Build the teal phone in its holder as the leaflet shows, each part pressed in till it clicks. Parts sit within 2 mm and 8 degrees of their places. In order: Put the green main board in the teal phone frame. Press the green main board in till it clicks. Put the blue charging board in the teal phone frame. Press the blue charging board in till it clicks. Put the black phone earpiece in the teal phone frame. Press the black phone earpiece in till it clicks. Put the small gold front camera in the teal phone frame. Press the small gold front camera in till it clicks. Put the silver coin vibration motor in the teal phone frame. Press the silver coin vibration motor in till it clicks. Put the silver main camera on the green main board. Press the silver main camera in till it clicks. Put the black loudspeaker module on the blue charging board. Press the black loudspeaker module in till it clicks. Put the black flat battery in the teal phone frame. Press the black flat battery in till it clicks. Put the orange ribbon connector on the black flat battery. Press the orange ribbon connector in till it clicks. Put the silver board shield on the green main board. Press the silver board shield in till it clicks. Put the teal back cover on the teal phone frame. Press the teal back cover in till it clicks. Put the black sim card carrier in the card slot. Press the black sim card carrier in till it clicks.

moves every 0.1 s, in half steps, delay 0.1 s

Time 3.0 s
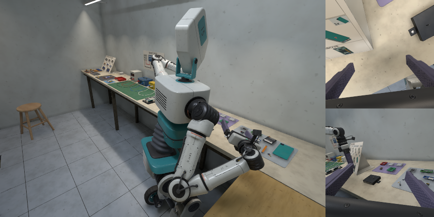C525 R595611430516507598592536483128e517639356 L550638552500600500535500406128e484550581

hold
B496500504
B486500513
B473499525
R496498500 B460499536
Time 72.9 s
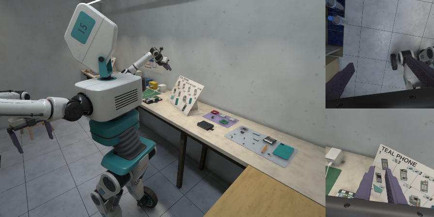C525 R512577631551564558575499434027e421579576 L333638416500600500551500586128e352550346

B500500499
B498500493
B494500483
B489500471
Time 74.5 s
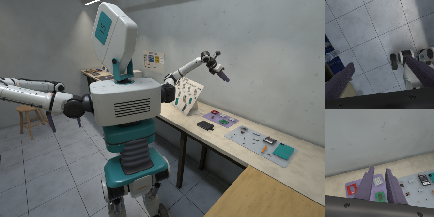C525 R624577532574564518524500403027e517579539 L353638458500600500591500541128e329550391

B487500462
R496498502 L498500501 B491500473
R497500504 B495500486
R497500504 L499500498
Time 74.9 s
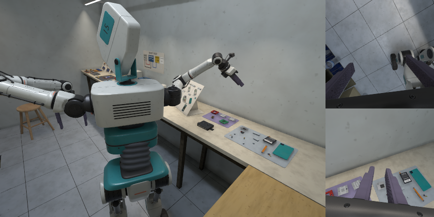C525 R634577513576564512515500401027e529579530 L358638463500600500594500533128e328550398

hold
R499500503
hold
hold
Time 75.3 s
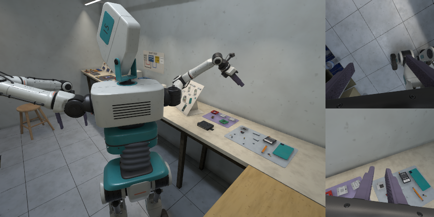C525 R634577514576564511515499401027e528580530 L358638463500600500594500533128e328550397

R503514487500496500500
R506532472501490497500
R511552456501482497500
R514566444501476497500
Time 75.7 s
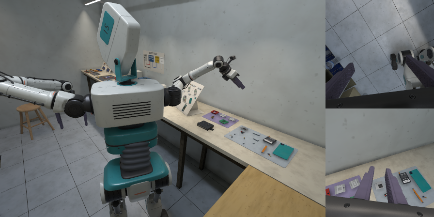C525 R635584508575563518523500403027e530581530 L358638463500600500594500533128e328550397

R516574438503476496500
R516576438503476496500
R515578441500476496500
R513580442501476497500
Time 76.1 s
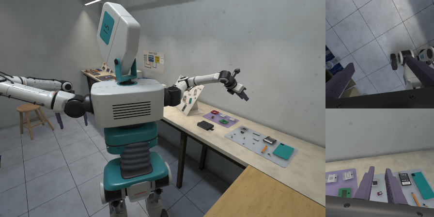C525 R638601495573560533541500409027e541581526 L358638463500600500594500533128e328550397

R512580444501478497500
R511582447501480497500
R511586450501480497500
R511588454501482497500e570488449
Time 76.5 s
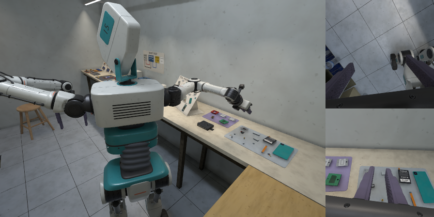C525 R641619483568558546556500417027e557581517 L358638463500600500594500533128e328550397

R509592464500486500500e560484454
R505598475498490501500
R502600486
R500596496
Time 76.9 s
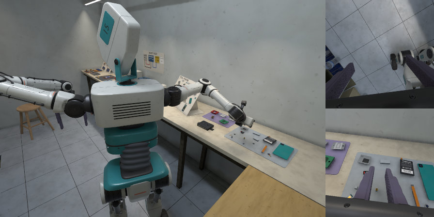C525 R642641477564557551563500422027e569579507 L358638463500600500594500533128e328550397

R499576498
R499550498
R500524500
R500506500
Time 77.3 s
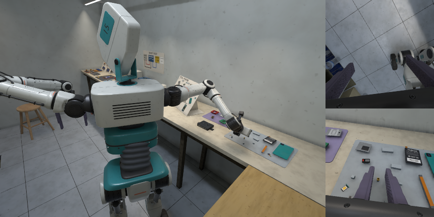C525 R642653477564557551562500422027e572580503 L358638463500600500594500533128e328550397

R498500501500500500500
hold
hold
R504510504501490502497
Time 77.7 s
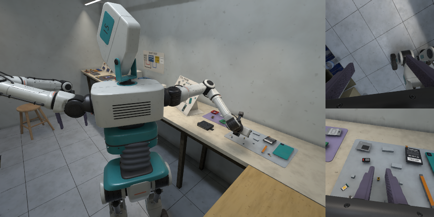C525 R642653477564557551562500422027e572580504 L358638463500600500594500533128e328550397

R508520507501480502500
R505522502
R502518499500496500500
R500512500
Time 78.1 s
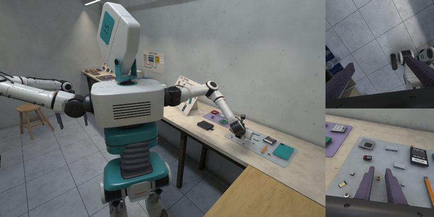C525 R643657478559557557569501428024e576581498 L358638463500600500594500533128e328550397

R500508500498500501497
hold
R500500500500500500497
hold
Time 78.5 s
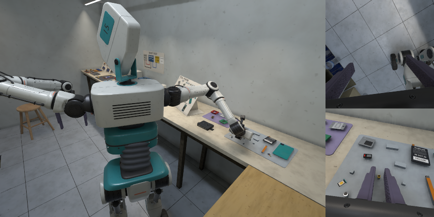C525 R643658478559558557570500428018e576581498 L358638463500600500594500533128e328550397

R500500500500500500497
hold
R500500500500500500497
hold
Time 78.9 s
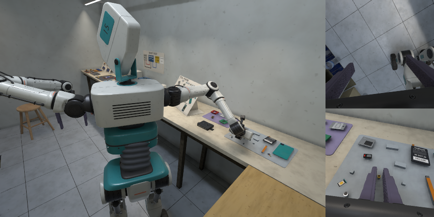C525 R643658478559557557570500428012e576581498 L358638463500600500594500533128e328550397

R500500500500500500497
hold
R500500500500500500497
hold
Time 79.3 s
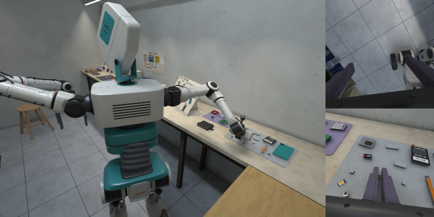C525 R643658478559557557570500428000e576581498 L358638463500600500594500533128e328550397

hold
hold
hold
hold
